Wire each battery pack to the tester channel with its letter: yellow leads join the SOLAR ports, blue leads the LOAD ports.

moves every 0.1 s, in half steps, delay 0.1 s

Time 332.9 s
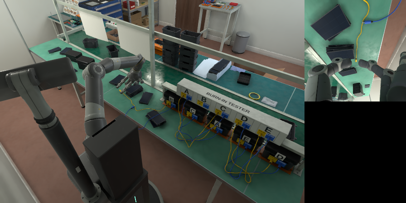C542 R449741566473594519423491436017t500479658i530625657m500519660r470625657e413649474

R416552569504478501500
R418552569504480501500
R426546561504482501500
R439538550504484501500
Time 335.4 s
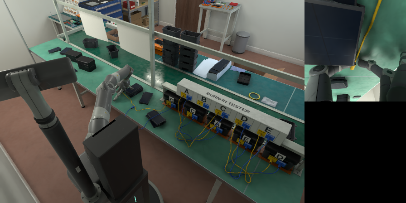C542 R421779591469594516439493421011t500481658i530625657m500516660r470625657e420689487

Rt500504500m500495500
Rm500495500
Rt500504500m500495500
Rt500499500m500495500
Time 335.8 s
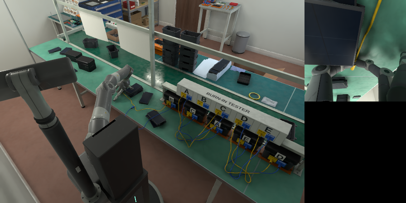C542 R421779591469594516439493421002t500485658i530625657m500510660r470625657e420689487

Rt500500499m500499499
Rt500505497i500497503m500492495r500497503
Rt500510495i500493506m500486491r500493506
Rt500513493i500493506m500481487r500493506
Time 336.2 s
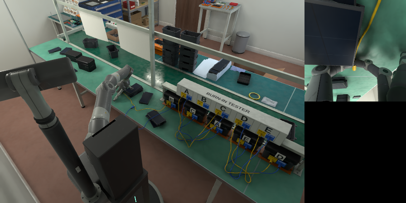C542 R421779591469594516439493421000t500485658i530624657m500508661r470625657e420689487

R498500499t500511494i500492506m500483489r500492506
R495496497t500510494i500492506m500485490r500492506
R490490491t500511494i500492506m500483489r500492506
R482490481t500510494i500492506m500484490r500492505
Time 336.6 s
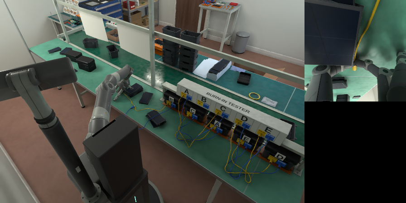C542 R421778590468594516439493421000t500486658i530617663m500509661r470615665e419688487

R474492472t500509495i500492505m500485491r500492505
R478480473501502498500i500492505r500492505
R484462481503502497500i500492505r500492505
R492448492503500497500t500510494i500492505m500484490
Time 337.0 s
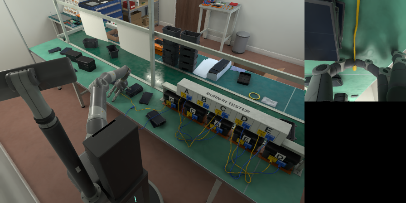C542 R416775585469594516439493421000t500486658i530607670m500509661r470605671e410680485

R497446497503500497500t500507496i500493503m500489493r500496502
R501460498i500497502m500490494
R500478500i500498501
R500492500i500497501r500499500
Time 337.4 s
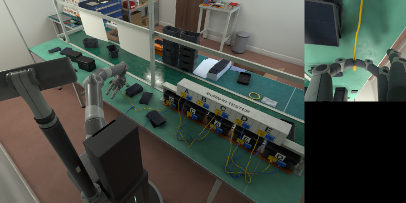C542 R415765584471594519438497421000t500486658i530599675m500509661r470599675e405671482

R500498500i500499500
Ri500499500r500498501
Ri500498501r500497501
hold
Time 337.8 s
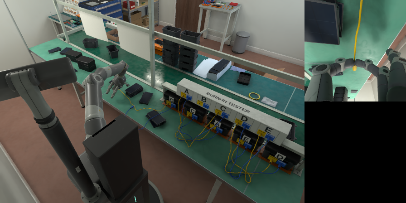C542 R415764584471594519438496421000t500486658i530597675m500509661r470597675e405670482

hold
R505478497
R510456492
R511442489m500489493
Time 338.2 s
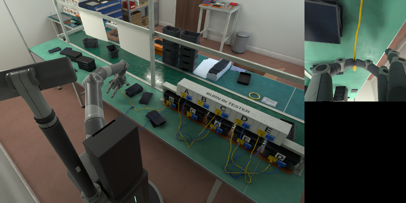C542 R416761584471594519438496421000t500486658i530595677m500509661r470594676e405669481

R511438489502500501500m500489494
R516434486503506503500
R522430479504510507500
R526426474506514510500
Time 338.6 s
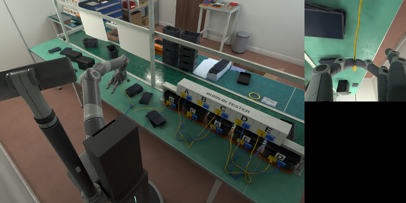C542 R419747581470593522436497423000t500486658i530595677m500508661r470595676e405659478

R530424471508518510500m500489493e491434463
R531424469510518509500m500490494
R529424468512518509500
R529424468511520511500
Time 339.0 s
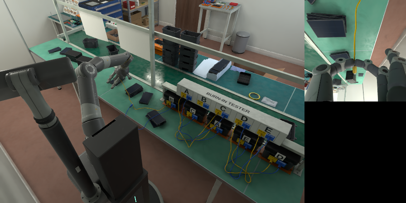C542 R426730574466588533426497432000t500487658i530595677m500508661r470595676e403644469

R531424469510520511500
R529424468510518509500
R529426470513518507500
R529428470513518507500
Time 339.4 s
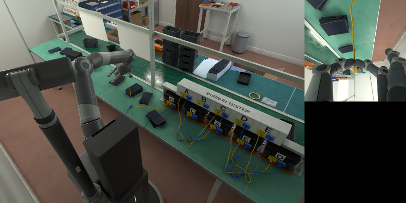C542 R433712568466582546417497444000t500487658i530595677m500508661r470595676e404630458

R526434472511516507500
R518454480507512504500
R509474490503508503500
R502490499
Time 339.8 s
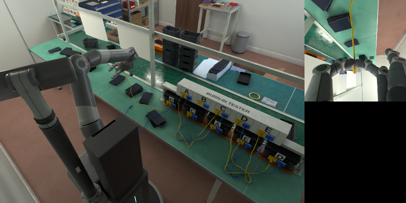C542 R438700563468577556411497454000t500487658i530595677m500508661r470595676e405620448

hold
hold
hold
Re491506504
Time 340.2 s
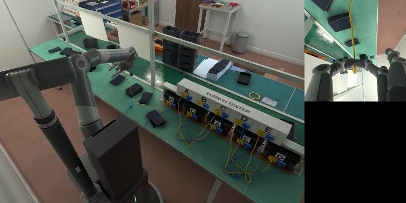C542 R438699563468576556411496454000t500487658i530595677m500508661r470595676e405619447

Re478516511
Re469524515
Re464528517
Re464530519
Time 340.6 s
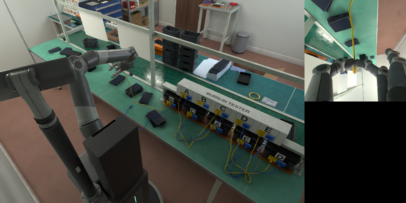C542 R438699563468576556411496454000t500487658i530595677m500508661r470595676e401622449

Re466532520
Re468536520
R500500500e470536521
Re472538521
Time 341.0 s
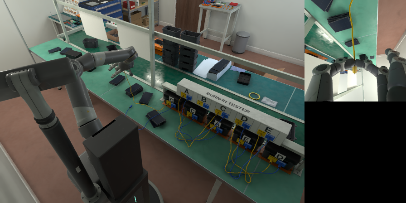C542 R438699563468577556411496454000t500487658i530595677m500508661r470595676e393630453

R503496497e475532516
R516486486502506501500e485510500
R535470470504514501500e493486481
R552454452505522503500e492472469
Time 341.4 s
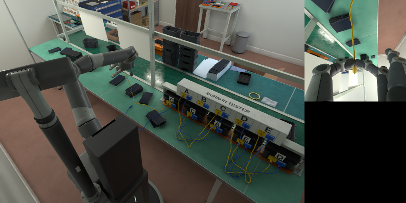C542 R440697561470576558410497457000t500487658i530595677m500508661r470595676e388635456

R563444440505528503500e491466463
R569440436505530503500e492468461
R571436434508530502500t500508496m500488493e491474463
R573436435508530502500t500509495m500486491e490478466
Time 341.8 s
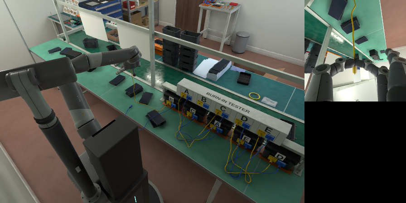C542 R455684547481572567403496477000t500487658i530595677m500508661r470595676e386629448

R573436435506530502500t500510494m500484490e493482471
R573436435506532502500t500511493m500482488
R573436435506532500500t500512493m500480487
R574438433506532500500
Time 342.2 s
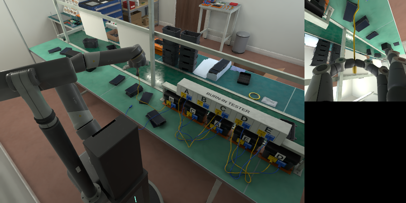C542 R472670533497568573400495501000t500487658i530595677m500508661r470595676e384624441

R576450433506530502500e499498496
R581474428502528501500t500513492
R584502427495524503500
R580530426492520506500
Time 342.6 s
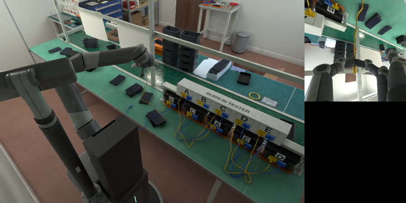C542 R490661517513566574403494523000t500487658i530595677m500508661r470595676e385623439

R579546428490516506500e543494524
R577554429490514506500t500511493i500499500m500482488e551494528
R576554431490514508500t500512492m500480486e555502535
R577552429490516508500t500513492e561504535
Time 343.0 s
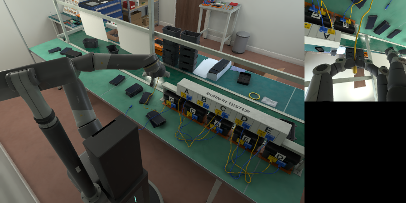C542 R508672501518571568407491535000t500487658i530594677m500508661r470595676e395620443

R577554429490516508500t500511493m500482488e567500528
R575556429489514510500t500512492m500480486e575496522
R576558433489514511500t500513492e581500522
R574562447486510513500i500501500e589506524
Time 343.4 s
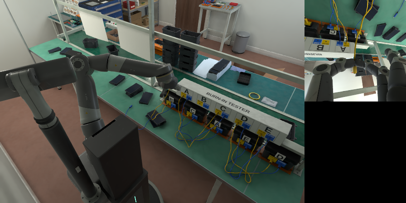C542 R525684485519578560412487545000t500487658i530594677m500508661r470595676e411620449

R568568462484508514500
R564574478481504516500
R559578487480500520500
R560582493480500522500e603548532
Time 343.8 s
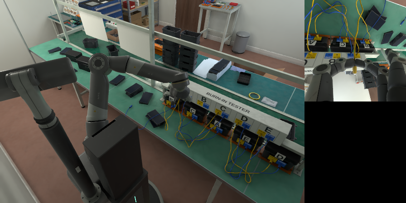C542 R540700477511587549416482551000t500487658i530595677m500508661r470595676e433623454

R562586494478500521500e605562532
R563590498477498523500t500512493i500499500m500481488e610568523
R566592499479496523500m500481487e617576512
R565586505482496520500t500511493m500482488r500499500e610572498
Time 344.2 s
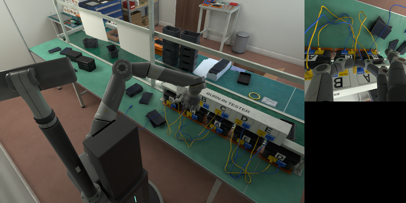C542 R553720476493594533419476553000t500487658i530594677m500508661r470595676e458635460

R558568522488498513500t500512493m500480487e587560490
R546544531495500505500t500513492m500480486
R526522526r500501500
R512506516i500501500
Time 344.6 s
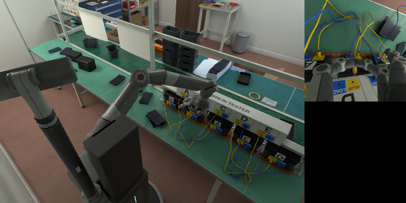C542 R565734480484595525420472554000t500487658i530594677m500508661r470593676e478649459

R504498507t500512493m500481488
Rt500508495i500499500m500486491r500499501
Rt500506496m500489493
Rr500499500
